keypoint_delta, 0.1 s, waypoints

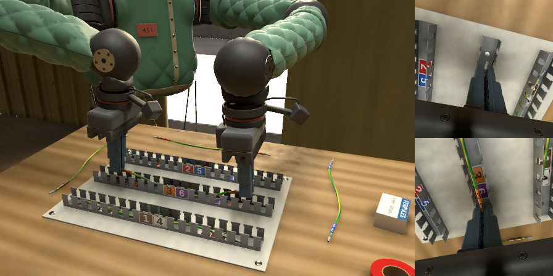R -168 333 640, -7 100 2, -33 0 -95, 3. L 70 333 556, 7 100 -2, -33 0 -94, 3. Camera 1177, 0 40 92, 100 -1 0

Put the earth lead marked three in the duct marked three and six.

R500500500513500535488500465 L500500500487501464512500534
